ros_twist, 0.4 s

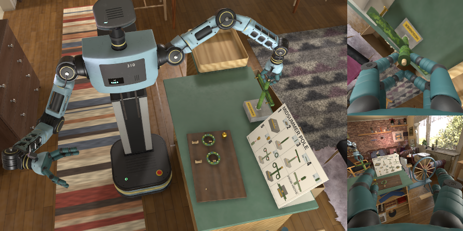R 514 -236 426, 33 94 -7, 93 -34 -11, 112, tips 19 -66 131, 19 66 131, -19 66 131, -19 -66 131. L 134 759 271, 0 -1 -100, -70 -71 0, 15, tips 19 14 130, 19 -17 131, -19 -6 126, -19 4 126. Base. Camera 1091 53 1444, -58 11 -81, 21 98 -1

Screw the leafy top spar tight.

right_twist: {linear: {x: 0.000, y: 0.000, z: 0.000}, angular: {x: 0.00, y: 0.00, z: 0.00}}
right_gripper: {position: 0.112}
right_thumb: {thumb_x: 0.000, thumb_y: 0.000, thumb_z: 0.000}
right_index: {index_x: 0.000, index_y: 0.000, index_z: 0.000}
right_middle: {middle_x: 0.000, middle_y: 0.000, middle_z: 0.000}
right_ring: {ring_x: 0.000, ring_y: 0.000, ring_z: 0.000}
left_twist: {linear: {x: 0.036, y: 0.011, z: -0.002}, angular: {x: 0.00, y: -0.02, z: -2.08}}
left_gripper: {position: 0.000}
left_thumb: {thumb_x: 0.000, thumb_y: 0.010, thumb_z: 0.008}
left_index: {index_x: 0.000, index_y: -0.012, index_z: 0.012}
left_middle: {middle_x: 0.000, middle_y: -0.014, middle_z: 0.011}
left_ring: {ring_x: 0.000, ring_y: 0.010, ring_z: 0.011}
cmd_vel: {linear: {x: 0.000, y: 0.000}, angular: {z: 0.000}}
